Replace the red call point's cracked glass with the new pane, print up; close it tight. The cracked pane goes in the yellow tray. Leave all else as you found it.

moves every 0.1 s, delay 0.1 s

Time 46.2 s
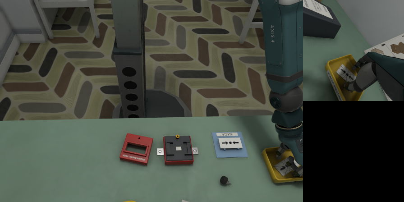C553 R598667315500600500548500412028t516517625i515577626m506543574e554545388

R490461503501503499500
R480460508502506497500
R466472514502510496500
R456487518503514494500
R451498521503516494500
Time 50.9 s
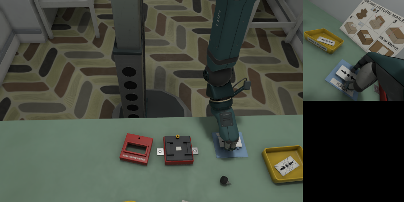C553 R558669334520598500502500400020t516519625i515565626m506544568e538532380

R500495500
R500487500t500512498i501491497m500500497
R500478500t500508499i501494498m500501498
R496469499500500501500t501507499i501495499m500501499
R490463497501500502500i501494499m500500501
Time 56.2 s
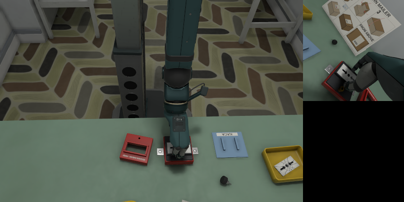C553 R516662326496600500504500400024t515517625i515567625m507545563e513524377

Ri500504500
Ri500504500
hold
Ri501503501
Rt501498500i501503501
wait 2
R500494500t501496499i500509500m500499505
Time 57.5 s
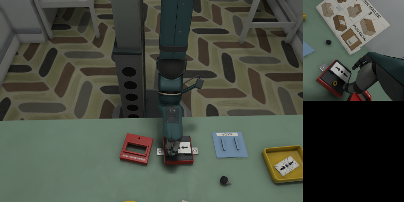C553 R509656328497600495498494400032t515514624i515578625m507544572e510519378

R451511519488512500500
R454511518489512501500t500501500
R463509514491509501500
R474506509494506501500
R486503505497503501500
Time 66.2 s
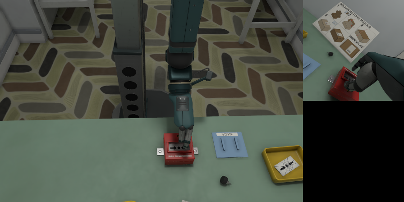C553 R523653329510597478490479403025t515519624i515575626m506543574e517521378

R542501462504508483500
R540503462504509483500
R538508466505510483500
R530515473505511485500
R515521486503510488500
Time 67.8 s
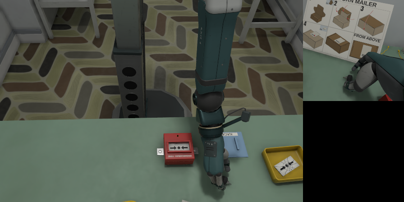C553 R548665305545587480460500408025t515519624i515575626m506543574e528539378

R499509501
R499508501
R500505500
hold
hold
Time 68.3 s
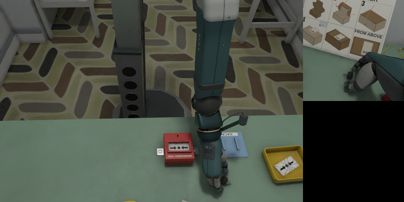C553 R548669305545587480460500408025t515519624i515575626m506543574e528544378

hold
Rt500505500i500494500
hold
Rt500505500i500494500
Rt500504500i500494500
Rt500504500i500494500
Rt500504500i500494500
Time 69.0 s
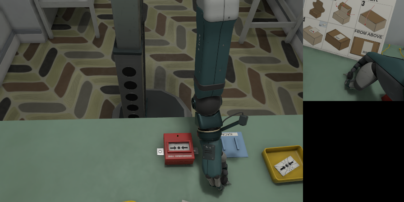C553 R548669305545587480460500408016t515525624i515568626m506543574e528544378

Rt500504500i500494500
Rt500504500i501494500
Rt500501500i500497499
Rt500504499i501494498m500500499
Rt500509498i501491497m500500497
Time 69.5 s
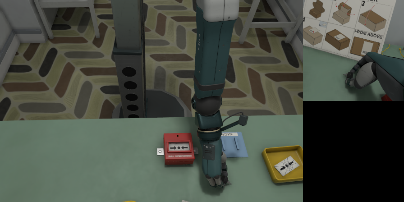C553 R548669305545587480460500408010t515528625i516561626m506544574e528544378

Rt501512497i502490497
Rm500500497
Rt501512497i501489497m500500497
Rm500500497
Rm500500497
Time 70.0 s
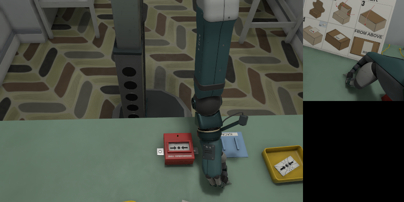C553 R548669305545587480460500408008t515529624i515560626m506544570e528544378

hold
R500497500499499501500m500500497
R501490500499496504500
R502482499498490509500
R503474499496484516500m500500497
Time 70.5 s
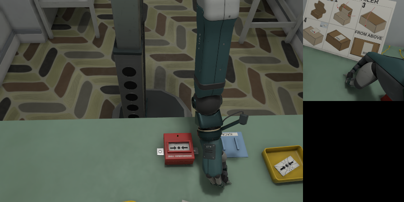C553 R548667305543588481462498408008t515529625i515560626m506544566e528543378

R502469501494479520500
R500468503493477523500
R495473510493477524500
R486482519494478524500
R478490526495481523500
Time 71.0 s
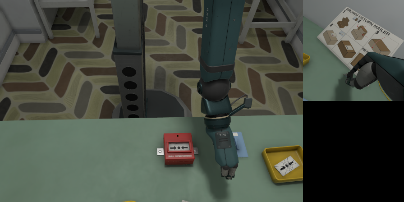C553 R547653307515597482501482402008t515529625i515560626m506544563e529527378

R473496531495483522500
R470499533495483522500
R469500534495484523500
R469499533495484522500
R469500533496485522500
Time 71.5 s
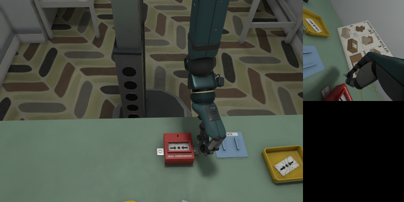C553 R532650322482595473540482410008t515529625i515560626m506544563e525518379

R472501529496487520500
R477503523497489517500
R485506516498491514500
R491510508499492511500
R496510503499495507500
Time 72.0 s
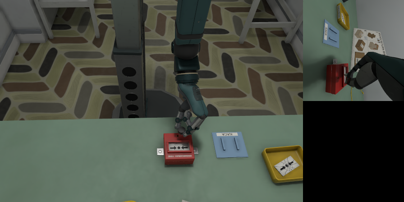C553 R519651336459583461563495422008t515529624i515560626m506544563e520518378

hold
hold
R500500500500500500500
hold
hold
hold
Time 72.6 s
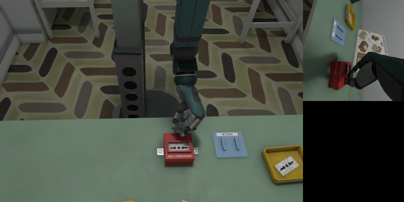C553 R518653337456580459567498426008t515529624i515560626m506544563e520521378

R500500500501500500500
R500501500503500500500
R500501500503500500500
R500502501
R500502501
R500502500
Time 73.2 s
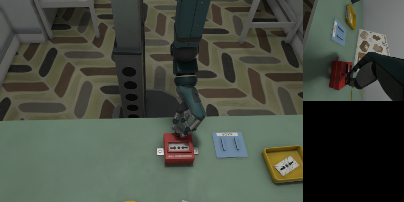C553 R518654337456581461567500425008t515529624i515560626m506544563e520520378

R500502500
R500503500
R500503500
R500503500
R500502500
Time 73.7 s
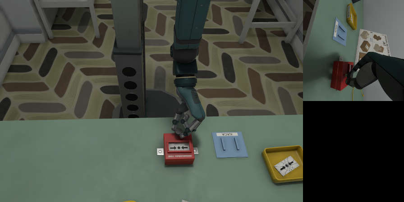C553 R518655337456581461567501425008t515529624i515560626m506544563e520522378

R500502500
R500502500
R500502500
hold
hold
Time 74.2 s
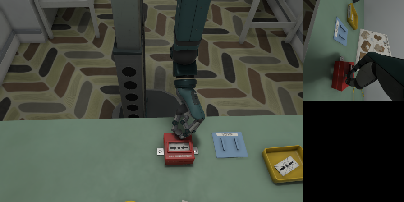C553 R518656337456581461567500425008t515529624i515560626m506544563e520523377

R500500500
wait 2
Rt501506499i501495499
Rt501500500i500499500
Rt500498500i500502500
R500501500t500496500i500504500
Rt500496500i500504500
Ri499503500
Rt500501500i500503500m500501504
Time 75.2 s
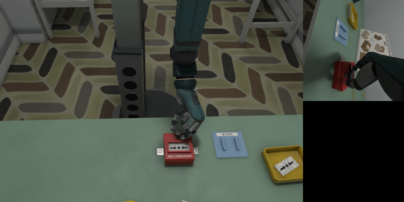C553 R518657337456581461567500425015t515525625i515565626m506544563e520523377

Ri500502499m500499504
Rm500500503
Rm500500502
R498500499502503497500m500500502
R494499497504510491500t500501500m500500502
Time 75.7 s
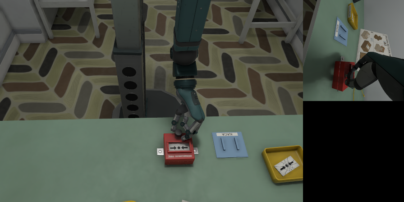C553 R518657337456581461566500425015t516526625i515567625m506544568e520523377

R492499495505515487500m500500502
R491498494506517486500m500500502
R490498494506517486500m500500502
R489497495506518486500m500500502
R488497497505518486500m500500502
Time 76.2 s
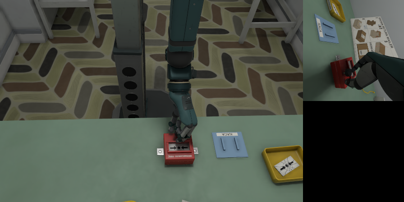C553 R514657335469593480543495410014t516527625i515567625m507544570e516520378

R488497498505519486500m500500502
R490498500505518487500m500500502
R493498502505517487500m500500502
R497498504505517487500
R500498507505517487500
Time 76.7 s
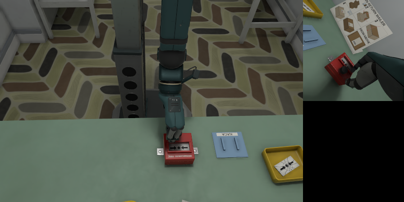C553 R510656336489599495510496401014t516527625i515567625m507543573e511517378

R500499507504513490500
hold
hold
R500500500500500500500
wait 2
R509500494500498500500
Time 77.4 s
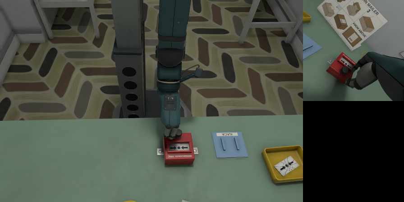C553 R511655338500600500495500400014t516527625i515567625m507543574e510515379

R518500488500496500500
R526500490500494500500
R529500497500494500500
R521499506499496500500t503504499
R507500512
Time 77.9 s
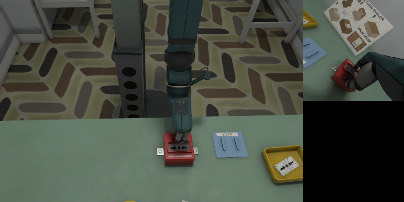C553 R520655335500600500502500400017t514523625i515567625m507543574e516516379

R488500515500503500500
R475500512500506500500
R473500503500506500500
R478501495501505500500t500499500i500495499
R494500488500501500500i500494499
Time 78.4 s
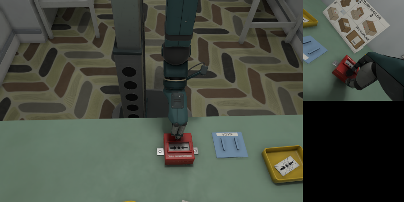C553 R515655339500600500497500400015t515527624i515571626m507543574e512515379

R511499485500497500500i500498500
R524500489500494500500
R529500496500494500500i500501500
R520499506500496500500t503504500
R506500513t502505500
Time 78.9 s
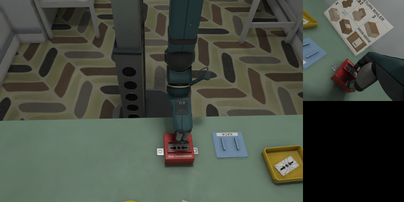C553 R520655334500600500502500400017t514523625i515566625m507543574e516516379

R488500515500503500500t501502500
R475500512500506500500
R471500505500507500500
R474502498500506500500t500499500i500495500
R492501484500501500500i500495500
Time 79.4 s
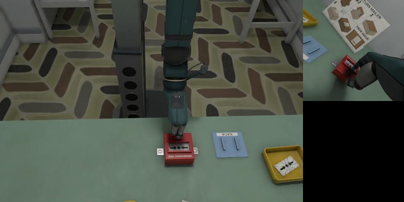C553 R515655339500600500497500400015t516527624i515571626m507543574e512515379

R513501473500497500500
R529500479500493500500i500499500
R535500494500492500500
R526499511t511508500
R509500523t512515500
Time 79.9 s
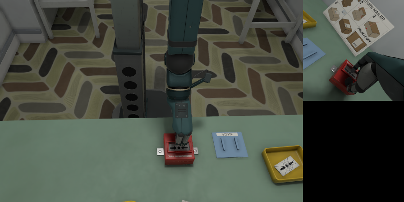C553 R520656333500600501503501400025t506515625i516566626m507543574e516517378

R485500529500503500500t503506500
R468500524500507500500t500501500
R467500506500508500500t498499500
R470502491501507500500
R489501477501502500500t499499500i499485498
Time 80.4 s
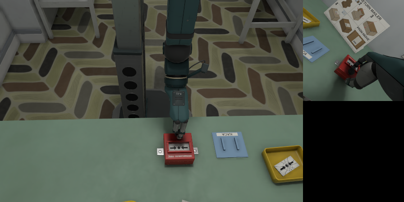C553 R515655341500600499497499400018t516528625i516579627m507543574e512515379

R512500469500497500500i500495499
R530500478500493501500i500500499
R535500494500492500500i500502500
R525499512499495500500t511507500
R509499523t514514499
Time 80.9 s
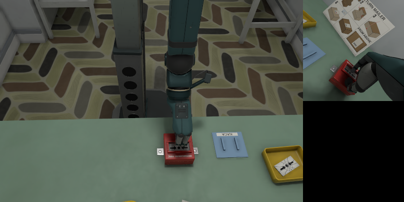C553 R520656333500600501503501400024t504515625i515566625m507543574e516517378

R486501529500503500500t505507499
R469500523500507500500t500501500
R467500506500508499500
R470502491501507500500i498489498
R490501477501502500500t499499500i500485498
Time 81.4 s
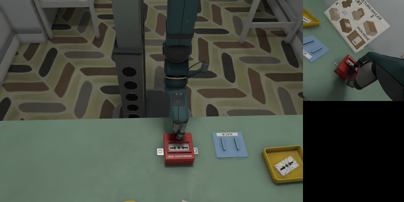C553 R515656341500600499497499400018t516528624i515578627m507543574e512515379

R513499470500497500500i500496499
R530500478500493500500
R535500493500492500500i499502501
R525500511t511508500
R509500523t515515500
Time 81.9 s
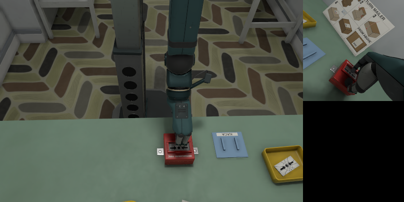C553 R520656333500600501503501400025t503515624i515566625m507543574e516517378

R486501529500503500500t505507499
R469499524500507500500t500501500
R466499506500508500500
R470502491501506500500i499488498
R491501477500502500500i501486497
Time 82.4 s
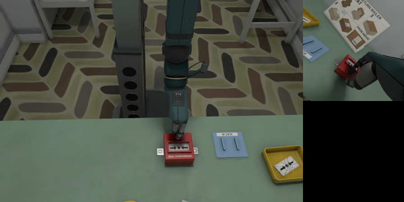C553 R515656341500600500497500400018t516528624i514577627m507543574e512515379

R514500470500497500500i500496499
R530500478500493500500i500501500
R534500493500492500500i500502501
R525500511499495500500t511508500
R509500523t515515499
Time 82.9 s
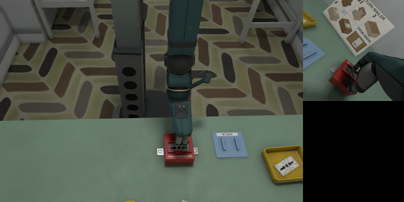C553 R520656333500600501503501400025t503515624i515566625m507543574e516517378

R486500529500503500500t505507499
R469499524500507500500t500501500
R467500506500508499500
R471502491501507500500i499489498
R490501477501502500500i500486498
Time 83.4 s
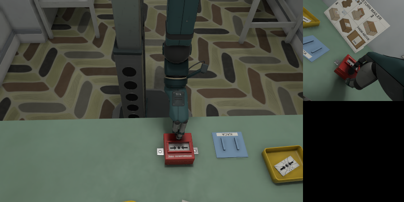C553 R515656341500600499497499400018t516527624i515578627m507543574e512516379

R513500470500497500500i500496499
R530500478500493500500i499500500
R535500493500492500500
R525499511499495500500t511508500
R509499523t513515499
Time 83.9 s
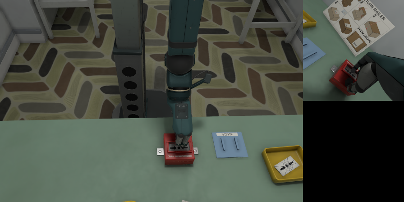C553 R520656332500600501503501400025t505515625i515566625m507543574e516517378

R485501529500503500500t504506499
R469500524500507500500t500501500
R467500506500508500500t498499500
R469502494501507500500i499489498
R480501492501504500500t499499500i501486498
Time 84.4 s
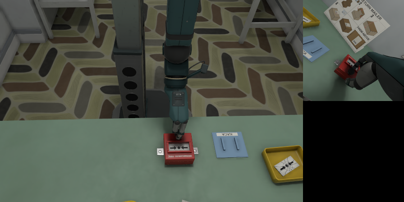C553 R515656341500600499497499400018t516528624i514577627m507543574e512516379

Ri501496499
Ri500500501
hold
R500499497i500501500
R509499485500498500500
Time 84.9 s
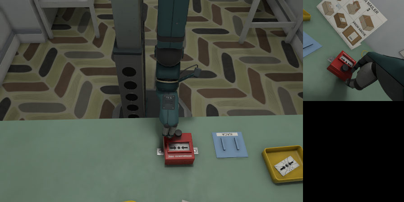C553 R510656339500600500494500400013t515527624i515567626m507543574e509516379

R521500474500496500500
R531500479500493500500
R535500493500492500500
R526500511t511507500
R510499524t517515500
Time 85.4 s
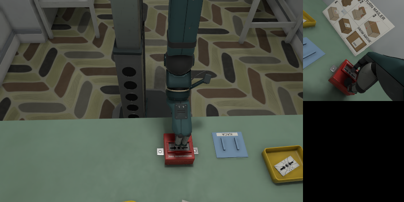C553 R520656332500600501503501400026t502514624i516566625m507543574e516517378

R486501529499504500500t506509499
R468500524499507500500t501502500
R466500507500508500500t498499500
R471502492502506500500i498489499
R491501477501502500500i500487498
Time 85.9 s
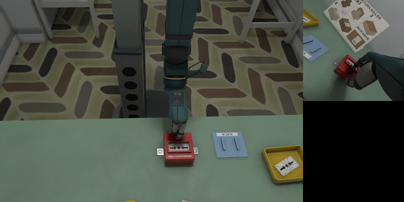C553 R515656341500600499497499400017t517528624i515577626m507543574e512516379

R514499469500497500500i499497499
R530500477500493500500i499500500
R534500493500492500500
R525500512499495500500t512508501i500501501
R510500524t517516500
